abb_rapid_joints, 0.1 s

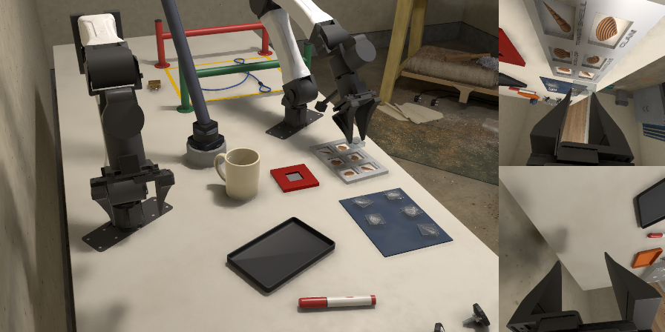R joints -31 -28 117 69 89 1, 227 -395 961, 34 -19 -92, 52 85 2, 75. L joints 14 -36 148 25 83 -9, 295 225 870, 61 -28 -74, 43 90 1, 34. Camera 846 -825 1514, -55 64 -53, 76 65 0
T_ROB_R: MoveAbsJ [-30.6,-28.3,117.0,68.6,89.3,1.3], vmax, fine, tool0;
T_ROB_R: g_MoveTo 75.0;
T_ROB_L: MoveAbsJ [14.4,-35.7,148.3,25.3,83.1,-8.5], vmax, fine, tool0;
T_ROB_L: g_MoveTo 33.9;

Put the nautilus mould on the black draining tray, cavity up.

T_ROB_L: MoveAbsJ [15.1,-35.6,147.7,25.8,83.5,-7.9], vmax, fine, tool0;
T_ROB_L: g_MoveTo 31.0;
